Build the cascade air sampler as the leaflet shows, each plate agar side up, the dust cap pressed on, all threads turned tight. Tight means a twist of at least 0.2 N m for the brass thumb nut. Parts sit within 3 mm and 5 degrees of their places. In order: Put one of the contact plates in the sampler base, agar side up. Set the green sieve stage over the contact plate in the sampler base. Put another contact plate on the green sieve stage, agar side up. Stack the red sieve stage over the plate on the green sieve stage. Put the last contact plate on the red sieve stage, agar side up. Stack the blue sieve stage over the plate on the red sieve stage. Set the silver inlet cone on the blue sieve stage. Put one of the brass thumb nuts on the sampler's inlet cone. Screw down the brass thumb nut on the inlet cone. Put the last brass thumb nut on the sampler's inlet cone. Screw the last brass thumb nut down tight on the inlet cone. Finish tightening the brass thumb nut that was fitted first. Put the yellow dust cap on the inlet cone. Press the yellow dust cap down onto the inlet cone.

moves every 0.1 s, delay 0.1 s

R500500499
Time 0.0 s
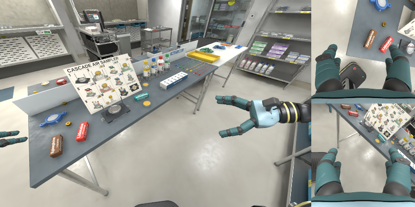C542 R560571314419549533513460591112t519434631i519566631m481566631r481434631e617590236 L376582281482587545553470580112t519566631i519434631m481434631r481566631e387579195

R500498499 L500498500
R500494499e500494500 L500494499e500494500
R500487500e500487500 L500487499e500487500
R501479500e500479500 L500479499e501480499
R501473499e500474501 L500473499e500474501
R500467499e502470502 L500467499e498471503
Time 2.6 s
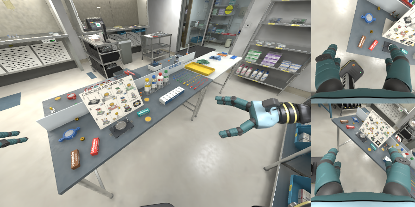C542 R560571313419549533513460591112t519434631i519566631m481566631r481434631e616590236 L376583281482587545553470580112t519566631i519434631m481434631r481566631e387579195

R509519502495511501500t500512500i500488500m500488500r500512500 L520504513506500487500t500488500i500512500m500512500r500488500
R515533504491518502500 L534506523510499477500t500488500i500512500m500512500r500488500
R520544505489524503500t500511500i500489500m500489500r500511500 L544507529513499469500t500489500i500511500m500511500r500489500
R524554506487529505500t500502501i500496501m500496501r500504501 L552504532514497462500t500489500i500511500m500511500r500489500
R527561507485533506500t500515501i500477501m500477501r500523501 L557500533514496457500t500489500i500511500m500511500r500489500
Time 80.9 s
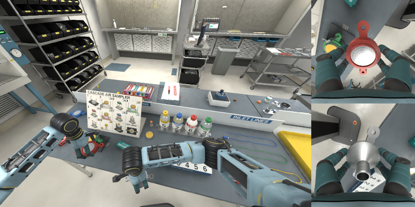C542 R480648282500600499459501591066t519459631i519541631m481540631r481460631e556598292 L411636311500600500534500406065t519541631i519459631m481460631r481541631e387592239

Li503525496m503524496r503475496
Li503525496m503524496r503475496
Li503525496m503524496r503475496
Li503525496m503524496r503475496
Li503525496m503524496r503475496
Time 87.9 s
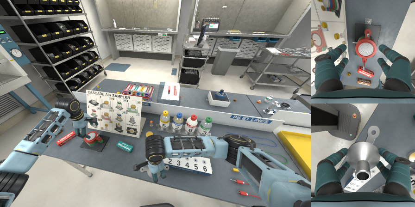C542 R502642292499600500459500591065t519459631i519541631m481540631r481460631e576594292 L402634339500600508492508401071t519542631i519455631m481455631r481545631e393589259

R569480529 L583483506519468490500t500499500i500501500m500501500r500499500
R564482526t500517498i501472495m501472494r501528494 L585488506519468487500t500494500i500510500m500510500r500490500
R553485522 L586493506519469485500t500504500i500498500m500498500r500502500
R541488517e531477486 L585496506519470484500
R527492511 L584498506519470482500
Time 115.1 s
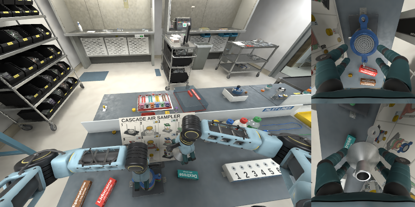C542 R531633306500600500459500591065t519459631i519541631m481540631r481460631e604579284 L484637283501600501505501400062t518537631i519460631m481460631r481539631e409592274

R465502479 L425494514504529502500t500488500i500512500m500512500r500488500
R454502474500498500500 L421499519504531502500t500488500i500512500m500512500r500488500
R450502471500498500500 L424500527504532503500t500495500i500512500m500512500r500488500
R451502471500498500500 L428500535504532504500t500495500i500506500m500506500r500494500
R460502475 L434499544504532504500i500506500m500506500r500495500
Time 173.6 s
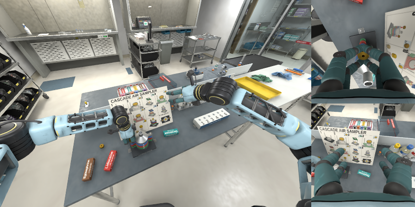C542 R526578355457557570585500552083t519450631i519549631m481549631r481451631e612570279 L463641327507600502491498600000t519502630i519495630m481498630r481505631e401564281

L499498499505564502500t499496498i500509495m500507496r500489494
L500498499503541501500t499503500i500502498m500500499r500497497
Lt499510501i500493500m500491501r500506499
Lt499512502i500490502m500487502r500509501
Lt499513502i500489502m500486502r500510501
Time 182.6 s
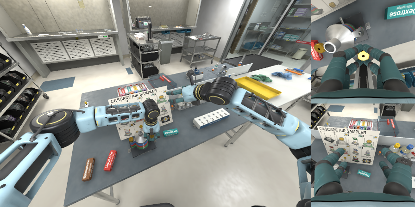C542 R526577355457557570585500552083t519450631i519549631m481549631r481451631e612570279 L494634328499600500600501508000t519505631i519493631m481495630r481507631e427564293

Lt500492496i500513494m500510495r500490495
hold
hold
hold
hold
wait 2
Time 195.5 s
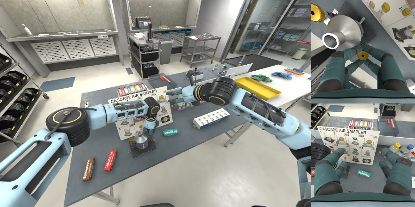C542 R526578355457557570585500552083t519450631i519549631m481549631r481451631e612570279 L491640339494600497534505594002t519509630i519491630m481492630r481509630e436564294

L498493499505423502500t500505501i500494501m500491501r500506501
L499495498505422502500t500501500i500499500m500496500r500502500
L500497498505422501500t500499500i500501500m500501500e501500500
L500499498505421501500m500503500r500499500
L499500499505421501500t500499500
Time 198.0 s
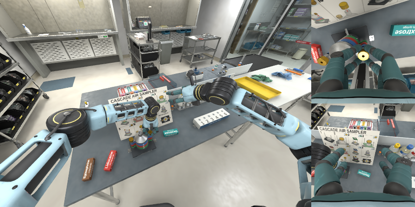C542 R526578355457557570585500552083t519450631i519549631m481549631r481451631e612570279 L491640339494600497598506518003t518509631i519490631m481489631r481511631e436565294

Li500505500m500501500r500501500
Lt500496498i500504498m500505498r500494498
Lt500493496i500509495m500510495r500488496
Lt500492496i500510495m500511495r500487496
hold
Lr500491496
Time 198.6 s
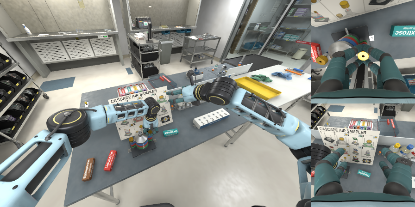C542 R526578355457557570585500552083t519450631i519549631m481549631r481451631e612570279 L491640339494600498598507519000t519505631i519493631m481494631r481507631e436565294

L498499500499513500500i500511495m500509496r500492496
L498499500497536499500t500492497i500512495m500509496r500491496
L498498500496559498500t500491496i500513494m500510495r500490495e502497501
L498499500495573498500
L498499500495578498500
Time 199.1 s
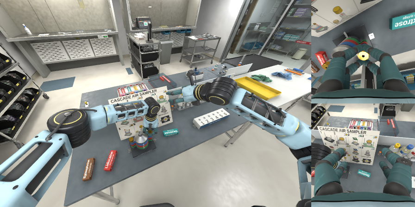C542 R526578355457557570585500552083t519450631i519549631m481549631r481451631e612570279 L491640339494600497599506488000t519505631i519493631m481497630r481505630e436565294

L498499500495579498500
L498499500495579498500e503499501
L498499499495579498500
L498499499495580498500
L498499499495580498500
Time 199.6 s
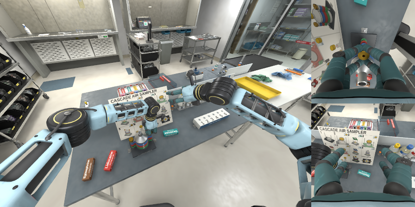C542 R526578355457557570585500552083t519450631i519549631m481549631r481451631e612570279 L490640339494600497534500406000t519505631i519493631m481497630r481506631e436564294

L498498499495580498500e501498500
L498498499495579498500
L498498499495579498500
L497498499495579498500e503498501
L497499499495580498500
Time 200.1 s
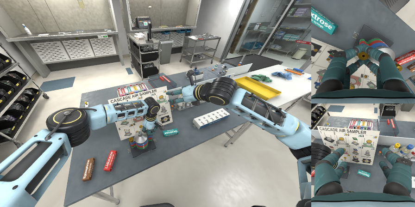C542 R526578355457557570585500552083t519450631i519549631m481549631r481451631e611570279 L491640339494600497431494428000t520502630i519495630m481498629r481506631e436564294

L497499499495580498500
L498498500495580498500
L497498500495579498500e503499501
L498499500495579498500
L498499500496579498500
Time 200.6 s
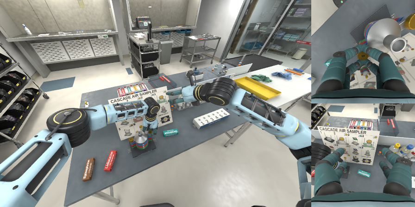C542 R526578355457557570585500552083t519450631i519549631m481549631r481451631e612570279 L490641339494600497405496532000t520501629i519494631m481498629r481505630e436565294

L498499499496580498500e502498501
L498498499496580498500
L498498499495580499500
L497499499495579499500
L497498499496566499500t499497498i500512494m500507496r500491495e503499501
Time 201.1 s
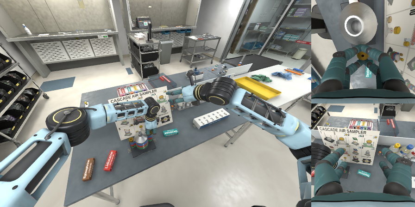C542 R526578355457557570585500552083t519450631i519549631m481549631r481451631e611570279 L491640339494600497487502599000t520500629i519493631m481497629r481504630e436564294

L497498499498542499500t499504500i500504497m500500499r500499498
L497496500500507500500t499511501i500495499m500491501r500507500
L497493500502470501500t499513502i500491500m500488502r500510501
L497491500504442501500t499513502i500490501m500487502r500511501
L498492499505427502500i500491502m500489502r500509502e500496500
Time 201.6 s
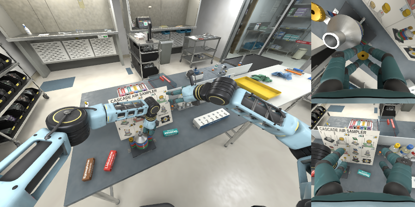C542 R526578355457557570585500552083t519450631i519549631m481549631r481451631e611570279 L490640339494600497533505594002t519509630i519491630m481492630r481509630e436563294

L498494499505422502500t500502501i500497501m500493501r500503501e501496500
L499497498505422502500m500498500e503497501
L500498498505422502500i500501500m500502500r500499500
L500499498505422502500t500499500r500499500
L500499499505421501500e501501500
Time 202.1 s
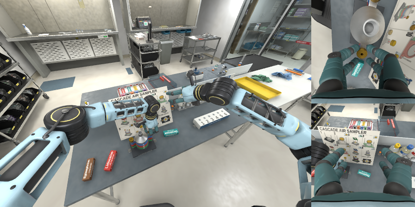C542 R526578355457557570585500552083t519450631i519549631m481549631r481451631e612570279 L490638339493600497433498574015t518515631i519484631m481483631r481516631e436562295

L499499499505421501500i500501500
L499499499505421501500
L499499499505421502500e501500499
L499500498505421502500
L499500498505421502500
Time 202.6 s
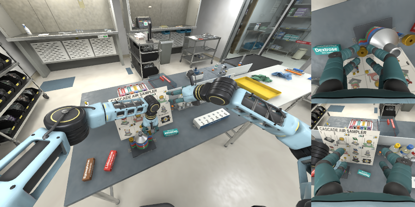C542 R526578355457557570585500552083t519450631i519549631m481549631r481451631e612570279 L491637339494600497404493472013t518515631i519485631m481485631r481515631e436563294

L499500498505421502500e501500500
L498499499505422502500
L499499499505422502500
L499499499505422502500
L499499499506421502500e500500499
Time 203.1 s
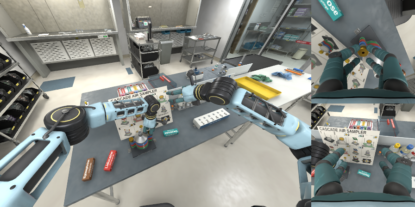C542 R526577355457557570585500552083t519450631i519549631m481549631r481451631e612570279 L490637339493600497483496402013t518515631i519486631m481485631r481515631e436562295

L499500499506421502500
L499501499506421502500
L499503498505421502500e501502499
L499505498505421502500
L499507499505421502500
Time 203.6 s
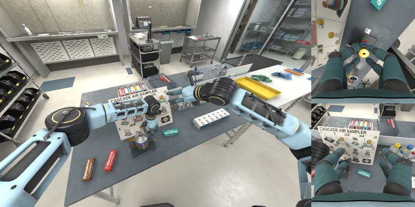C542 R526578355457557570585500552083t519450631i519549631m481549631r481451631e612570279 L490638339493600497581504442013t518515631i519486631m481485631r481515631e436564294

L499507499505435502500t500494500i500506500m500506500r500494500e504503500
L499504499503459501500
L499501498502481500500t500494500m500506500r500497500
Lt500494500i500506500m500506500r500501500
Lt500498499i500502499m500502499r500497499
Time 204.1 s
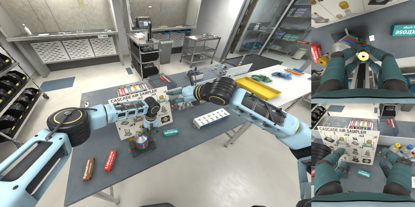C542 R526578355457557570585500552083t519450631i519549631m481549631r481451631e612570279 L490640339494600497598507518003t518509631i519490631m481490632r481511632e436564294

Lt500496498i500506497m500507497r500492497
Lt500495496i500508495m500509495r500488495
Lt500494497i500509496m500510495r500488495
Lt500493497i500510496m500510495r500488495
Li500511495m500510495r500489495
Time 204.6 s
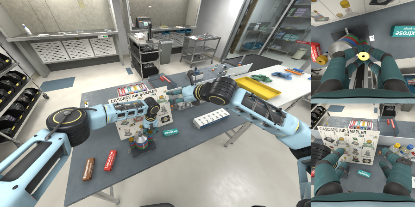C542 R526578355457557570585500552083t519450631i519549631m481549631r481451631e612570279 L490640339494600497598507520000t519506630i519494630m481494630r481507630e436564294

L499499500500504500500t500493497m500511495r500488495
L499499500499525500500
L499499500497549499500
L499499500496568498500t500493497
L499499500495577498500e502499500
L499499500495579498500
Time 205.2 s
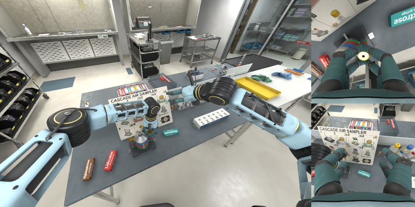C542 R526578355457557570585500552083t519450631i519549631m481549631r481451631e612570279 L491640339494600497597506478000t519506630i519494630m481495630r481507630e436565294

L499499500495580498500
L499499499495580498500e502498501
L498499499495580498500
L498499499495580498500
L498498499495579498500
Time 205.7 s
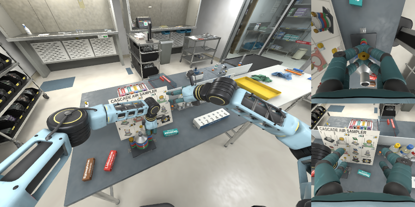C542 R526578355457557570585500552083t519450631i519549631m481549631r481451631e612570279 L491640340494600497523499403000t519503629i519497629m481495630r481507630e436564294

L498498499495579498500e502499500
L498499499495579499500
L497499499495580499500
L497499499495580498500e503499501
L497498500495579498500
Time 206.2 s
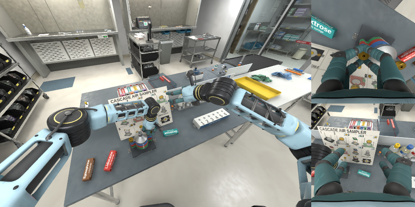C542 R526578355457557570585500552083t519450631i519549631m481549631r481451631e611570279 L491641339493600497422493437000t519503629i519496629m481495630r481507630e436564294

L497498500495579498500
L497498500495579498500t499496498i500510495
L497499500495579499500e502499500
L498499500495579499500
L498499500495579499500
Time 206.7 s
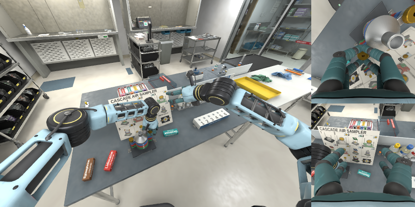C542 R526578355457557570585500552083t519450631i519549631m481549631r481451631e612570279 L491641339494600497410496543000t519502629i519495630m481495630r481506630e436564294

L498498500495579498500e501499500
L498498500495579498500
L498498500495579498500
L498498500495575498500e502498500
L498498500497555499500t499500500i500506497m500503498r500497498
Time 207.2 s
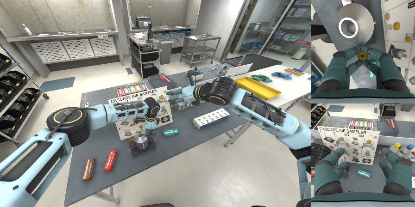C542 R526578355457557570585500552083t519450631i519549631m481549631r481451631e612570279 L491641339494600497499503600000t519502629i519495630m481497629r481503629e436564294

L498497500499527500500t500507502i500497500m500495501r500505501
L497494500501487501500t500512502i500491501m500489502r500511502
L498492500503454501500t500513502i500490501m500489502r500511502
L497491499504433501500t500510501i500491501m500489502r500511502e499497501
L498493498505424502500t500503501m500493501r500505501e500496500
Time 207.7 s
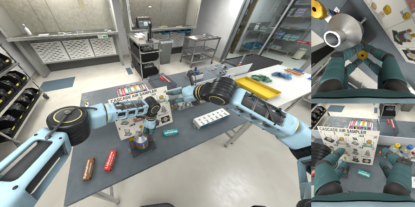C542 R526578355457557570585500552083t519450631i519549631m481549631r481451631e611570279 L490639340493600497525504597007t519512631i519489631m481489631r481511630e436563294

L499495498505422502500i500499500m500497500r500501500e501497500
L500498499505421502500m500501500e501500499
L500499499505421502500
L499499499505421502500
L499499499505421502500e502500500
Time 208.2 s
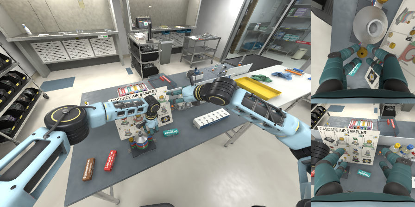C542 R526578355457557570585500552083t519450631i519549631m481549631r481451631e612570279 L491638340494600497426497567014t519515632i519485631m481484631r481515631e436562295

L498499498505421502500
L499500498505422502500
L499499498505422502500e500500499
L499500499506421502500
L499499499506421502500
